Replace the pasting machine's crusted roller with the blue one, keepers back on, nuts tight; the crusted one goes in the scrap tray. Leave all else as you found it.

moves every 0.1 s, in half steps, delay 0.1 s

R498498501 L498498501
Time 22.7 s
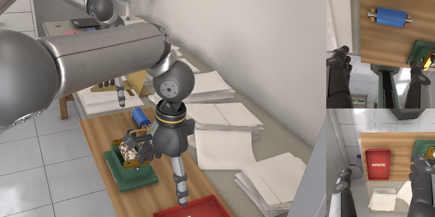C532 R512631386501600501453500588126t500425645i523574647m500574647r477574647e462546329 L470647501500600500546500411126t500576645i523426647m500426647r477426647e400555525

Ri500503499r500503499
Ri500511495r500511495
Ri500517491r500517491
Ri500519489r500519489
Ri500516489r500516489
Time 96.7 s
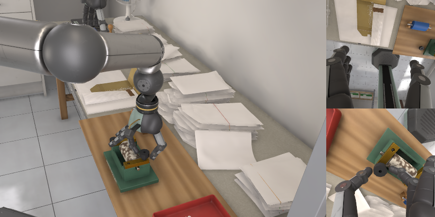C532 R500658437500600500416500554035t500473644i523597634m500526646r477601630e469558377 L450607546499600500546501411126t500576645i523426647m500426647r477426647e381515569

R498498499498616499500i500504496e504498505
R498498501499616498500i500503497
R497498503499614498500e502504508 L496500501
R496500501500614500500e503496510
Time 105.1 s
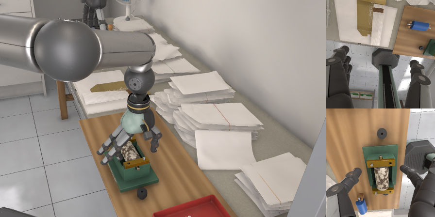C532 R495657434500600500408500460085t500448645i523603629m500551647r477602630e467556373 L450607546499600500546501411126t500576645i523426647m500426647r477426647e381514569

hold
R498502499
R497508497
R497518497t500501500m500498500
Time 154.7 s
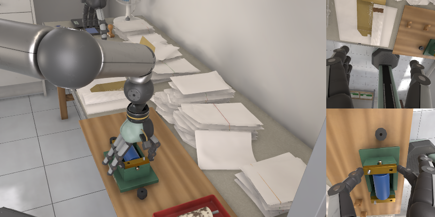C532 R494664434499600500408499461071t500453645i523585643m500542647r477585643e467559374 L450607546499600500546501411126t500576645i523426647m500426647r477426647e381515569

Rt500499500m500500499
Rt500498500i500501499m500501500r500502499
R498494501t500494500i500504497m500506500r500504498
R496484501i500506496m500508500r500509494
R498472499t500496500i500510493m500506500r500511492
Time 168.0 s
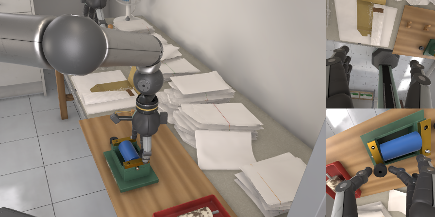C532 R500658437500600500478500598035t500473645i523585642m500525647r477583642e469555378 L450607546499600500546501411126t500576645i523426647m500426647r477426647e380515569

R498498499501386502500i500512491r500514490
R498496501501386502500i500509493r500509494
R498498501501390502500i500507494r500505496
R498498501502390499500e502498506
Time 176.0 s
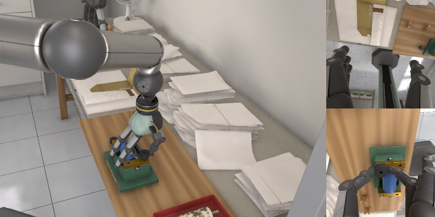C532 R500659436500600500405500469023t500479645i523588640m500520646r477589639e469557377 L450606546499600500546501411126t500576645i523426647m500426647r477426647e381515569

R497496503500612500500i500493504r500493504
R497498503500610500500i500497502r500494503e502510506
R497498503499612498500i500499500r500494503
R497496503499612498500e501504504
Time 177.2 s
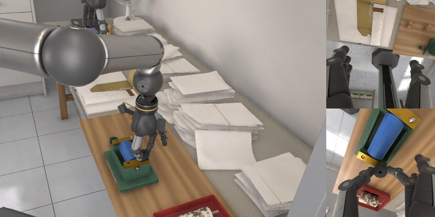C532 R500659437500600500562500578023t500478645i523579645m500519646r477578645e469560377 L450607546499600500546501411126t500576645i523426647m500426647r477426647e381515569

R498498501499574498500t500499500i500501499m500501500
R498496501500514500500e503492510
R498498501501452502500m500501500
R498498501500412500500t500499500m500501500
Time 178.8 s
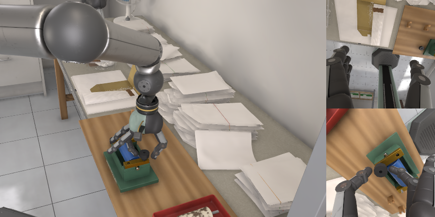C532 R500659437499600500400499505036t500472645i523597634m500526646r477602630e469551380 L450607546499600500546501411126t500576645i523426647m500426647r477426647e381514569

R496498499502388499500i500505496
R496498501500388500500e502502506
R498498501500390500500
R498498501501388502500
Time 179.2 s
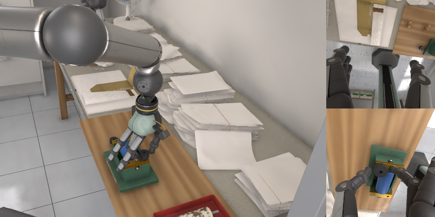C532 R500659437500600500430500429036t500472645i523602630m500526646r477602629e469552379 L450607546499600500546501411126t500576645i523426647m500426647r477426647e381514569

R499496502501388502500t500503500m500499500e504502505
R498498501500390500500t500506500m500495500
R496498499500392500500e501502504
R496498501500402500500t500506500m500495500
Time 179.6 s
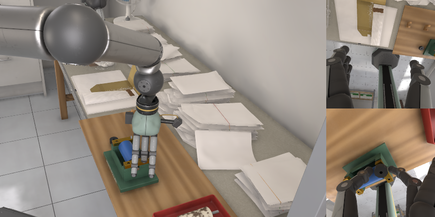C532 R500659437500600500508500400030t500475645i523603629m500523646r477602629e469552379 L450607546500600500546501411126t500576645i523426647m500426647r477426647e381514569

R498496501500422500500t500501500m500499500
R498496501500454500500t500504498i500498501m500493498r500498501
Rt500508497i500495504m500488496r500494505
Rt500510496i500494505m500485494r500494505
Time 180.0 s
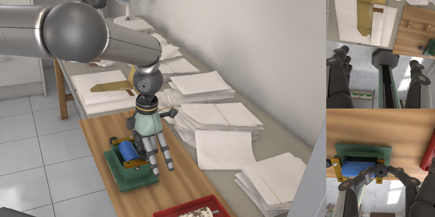C532 R500659437500600500553500415024t500479645i523600631m500520646r477600631e469551380 L450607546499600500546501411126t500576645i523426647m500426647r477426647e380515569

Ri500494505r500494505
R498498501500506500500t500510497i500494505m500485495r500494505
R498496501500532500500i500493505r500493505
R498496501500564500500i500493504r500493504
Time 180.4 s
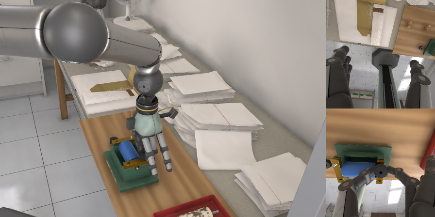C532 R500659437500600500549500413023t500479644i523594636m500520646r477594636e469551380 L450607546499600500546501411126t500576645i523426647m500426647r477426647e380515569

R498498501499590498500i500493504r500493504
R496498501499606498500i500493504r500493504
R496498501499610498500i500493504r500493504
R496498501499612498500i500493504r500493503
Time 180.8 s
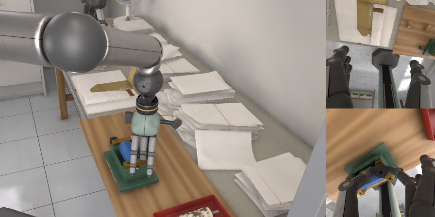C532 R500659436500600500481500402023t500479644i523585641m500520646r477585642e469554378 L450607546499600500546501411126t500576645i523426647m500426647r477426647e380515569

R496496501499612498500i500494503r500495502
R497498503500610500500r500496502e502510501
R497498503500612500500
R497498503499610498500
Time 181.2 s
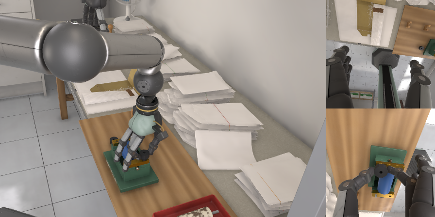C532 R500659436500600500413500450023t500479644i523579645m500520646r477579645e469558377 L450606546500600500546501411126t500576645i523426647m500426647r477426647e381514569

R497498503499612498500
R497496503499612498500e502496506
R497498503499612498500
R497496503499612498500e502500508
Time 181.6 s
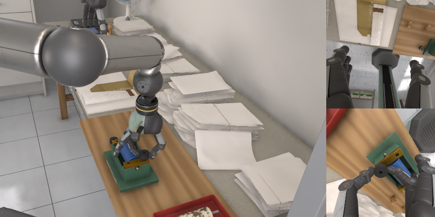C532 R500659436500600500405500532023t500479645i523579645m500520646r477578645e468559376 L450607546499600500546501411126t500576645i523426647m500426647r477426647e381515569

R499498502500612500500e504496505
R499498502500612500500e503494512
R499498502499610498500
R499496502499614498500
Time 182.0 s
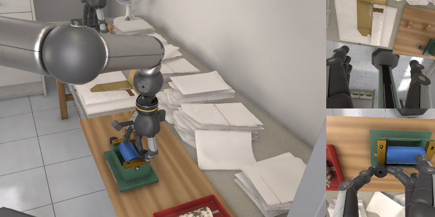C532 R500659436500600500461500592023t500479645i523579645m500519646r477577645e469559377 L450607546499600500546501411126t500576645i523426647m500426647r477426647e381514569

R499496502499614498500e502498506
R499498502499614498500e503490512
R499496502499612498500
R499498502499608498500t500508498i500499500m500490497e502504501
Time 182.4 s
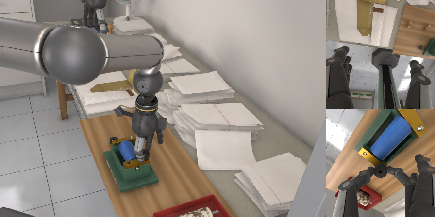C532 R500659436500600500553500585023t500478645i523579645m500519646r477577645e468560377 L450606546500600500546501411126t500576645i523426647m500426647r477426647e381515569

R498498501500600500500t500503499m500497499
R498498501500576500500t500500499i500501500m500501500
R498498501500514500500t500499500i500501500
R498498501500452500500m500501500e503488512
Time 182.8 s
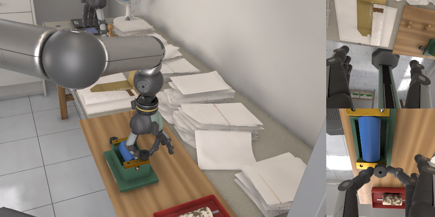C532 R500659437500600500588500547026t500477645i523579645m500520646r477577645e468561376 L450607546499600500546501411126t500576645i523426647m500426647r477426647e381514569

R498498501500412500500t500499500m500501500
R498496501500396500500t500497500m500503500
R498498501500388500500t500496500m500504500
R498498501500386500500e503488510
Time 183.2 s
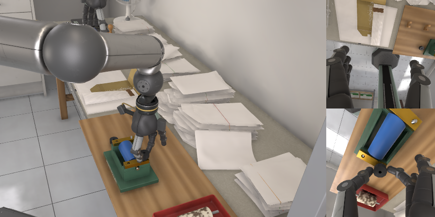C532 R500659437500600500539500592030t500475645i523579645m500522646r477577645e469558377 L450607546499600500546501411126t500576645i523426647m500426647r477426647e381515569

R496498499501388502500i500508496r500508496
R496498499501388502500i500514492m500501500r500514492e503484510
R498498501501388502500i500514492m500501500r500519488
R498498501500388500500i500513491r500515490
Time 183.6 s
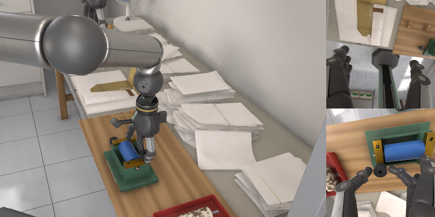C532 R500659437500600500457500590035t500472645i523588640m500525646r477587640e469555378 L450606546500600500546501411126t500576645i523426647m500426647r477426647e381515569

R498498501500388500500i500510492r500511492e502486508
R498498501501388502500i500508493r500506495
R498496501501390502500r500504497
R496498501502390499500e501502502
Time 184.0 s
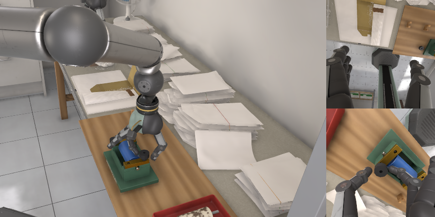C532 R500659437499600500404500527036t500472645i523600631m500525646r477601631e469552379 L450607546500600500546501411126t500576645i523426647m500426647r477426647e381514569

R496498501502388499500
R498498499501388502500e501502504
R498496501500386500500
R498498501500388500500
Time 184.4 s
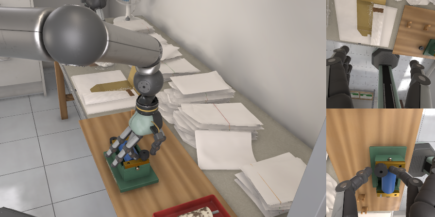C532 R500659437500600500416500445036t500472645i523602629m500525646r477602629e469552379 L450607546499600500546501411126t500576645i523426647m500426647r477426647e380515569

R498498501500388500500e504504505
R498498501500388500500t500503499m500499500
R498498499501388502500t500506499m500496500e502500506
R496498501501390502500t500505500e501504504
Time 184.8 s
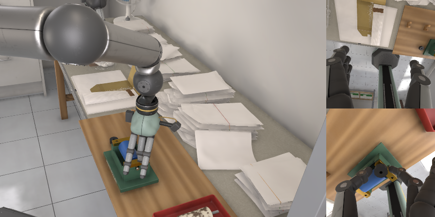C532 R500659437500600500486500401034t500473645i523602629m500525646r477602629e469552379 L450607546500600500546501411126t500576645i523426647m500426647r477426647e381514569

R496498501500404500500t500505500m500496500
R498496501500424500500t500504500m500501500
R498498501500486500500t500502499m500497499
R498498501500550500500t500505498i500497503m500491497r500498502
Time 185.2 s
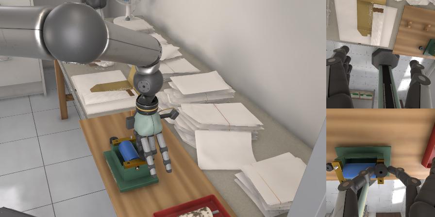C532 R500659437500600500546500411027t500478645i523602629m500523646r477602629e469551380 L450607546500600500546501411126t500576645i523426647m500426647r477426647e380515569

R498498499499590498500t500509497i500494505m500485495r500494505
R498498499499604498500t500509497i500494505m500485495r500493506
R496498501499608498500t500510497i500494505r500493505
R496498501499614498500i500494505m500485496r500494505e502508501
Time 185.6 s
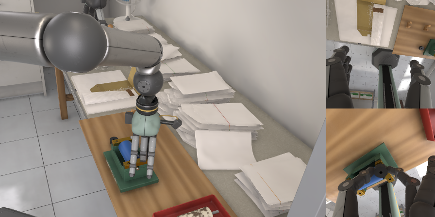C532 R500659436500600500481500402024t500479644i523597634m500520646r477597634e469554378 L450607546499600500546501411126t500576645i523426647m500426647r477426647e380515569

R496498501500612500500i500493505r500493505
R497498503500610500500i500493505r500493504e503506503
R497498503499610498500
R497498503499612498500i500495503m500485495r500495503
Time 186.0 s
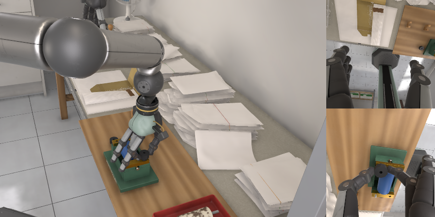C532 R500659436500600500409500460023t500479644i523589640m500520646r477587641e469557377 L450607546500600500546501411126t500576645i523426647m500426647r477426647e381514569

R497498503499612498500i500498501r500494503
R497498503499610498500e501510504
R497498503499614498500i500498501r500496502
R497496503500614500500i500497502r500496502e501508504
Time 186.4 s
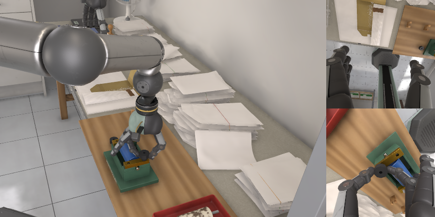C532 R500659436500600500405500532023t500479644i523586641m500520646r477582643e469559377 L450607546499600500546501411126t500576645i523426647m500426647r477426647e381514569

R499498502500612500500e502504508
R499498504499610498500e503492512
R499498502499610498500
R499498502499610498500i500501499m500486495r500499500e502502506
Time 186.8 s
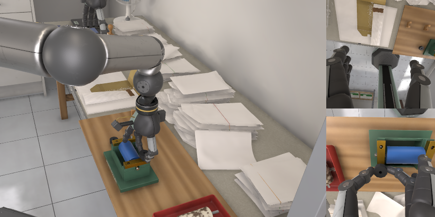C532 R500659436500600500461500592023t500478645i523584643m500519646r477579645e469559377 L450607546499600500546501411126t500576645i523426647m500426647r477426647e381515569

R499498502499614498500e502498508
R499498502499612498500e503494510
R499498502499610498500i500498501m500487495
R499498502499608498500t500508498i500498501m500490497
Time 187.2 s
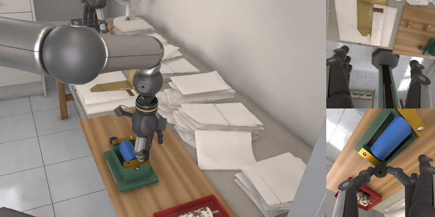C532 R500659437500600500544500590023t500478645i523584642m500519646r477578645e469559377 L450606546500600500546501411126t500576645i523426647m500426647r477426647e381515569

R498498501499600498500t500503499i500499500m500497499e502498506
R498498501500580500500t500500499i500501499m500501500
R498498501500544500500t500499500
R498498501500514500500m500501500
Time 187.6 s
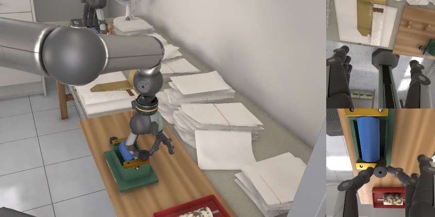C532 R500659437500600500590500543026t500477645i523583643m500520646r477578645e469559377 L450607546499600500546501411126t500576645i523426647m500426647r477426647e381515569

Rt500499500m500501500
Rt500497500m500503500
Rt500496500m500503500
R498498501500496500500
R498498501500468500500t500499500i500508496m500502500r500510495e503488510
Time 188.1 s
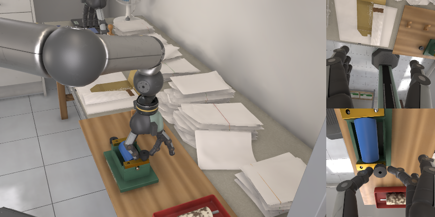C532 R500659437500600500591500541032t500474645i523584642m500523646r477578645e469560377 L450607546499600500546501411126t500576645i523426647m500426647r477426647e381514569

R496498501500436500500i500513492m500502500r500514492
R496496501500412500500i500512491r500514492
R496498499500394500500r500513492
R498498499500390500500i500504497r500510493e503484512
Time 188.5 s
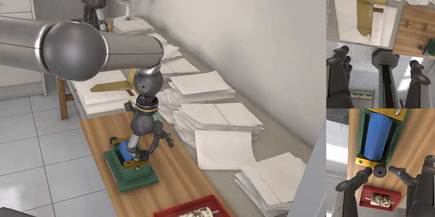C532 R500659437500600500558500581035t500472645i523596635m500525646r477592637e469557377 L450607546499600500546501411126t500576645i523426647m500426647r477426647e380515569

R498498501501388502500i500505496r500508494
R498498501501390502500i500504497r500504496
R498498499500390500500i500504497
R498498501500390500500i500504496r500504496e503484512
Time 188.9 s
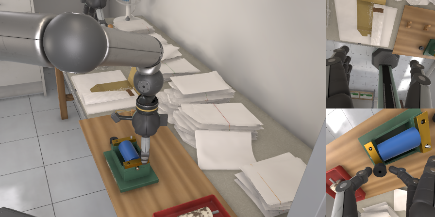C532 R500659437500600500487500599035t500472645i523599633m500526646r477599632e469555378 L450607546499600500546501411126t500576645i523426647m500426647r477426647e380515569

R498498501501388502500r500504496
R498498501501390502500i500504496r500504496e502496508
R496498501502390499500
R498496501500390500500i500504496
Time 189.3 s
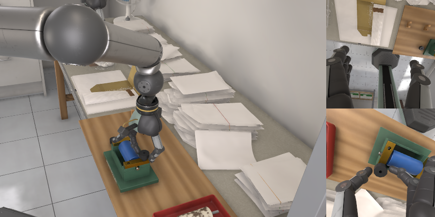C532 R500659437500600500417500556035t500472645i523599632m500526646r477599632e469552380 L450607546499600500546501411126t500576645i523426647m500426647r477426647e381515569

R498496501500390500500e503506503
R498498501501388502500r500504496
R498500499501390502500
R498498501500388500500e502500508
